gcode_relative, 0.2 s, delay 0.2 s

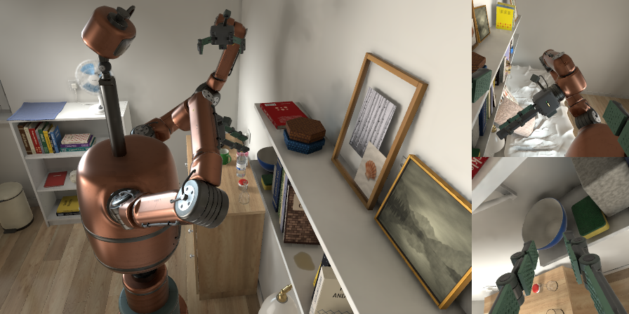R 434 -54 196, 75 31 -59, 0 -89 -46, 38. L 374 137 481, -15 -98 -17, -99 16 -5, 138. Camera 231 -1099 802, 14 83 -53, 99 -15 3

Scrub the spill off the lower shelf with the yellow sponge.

T1 G91 G1 X10.9 Y-2.1 Z-28.6 A-7.3 B0.6 C0.0 S65.4
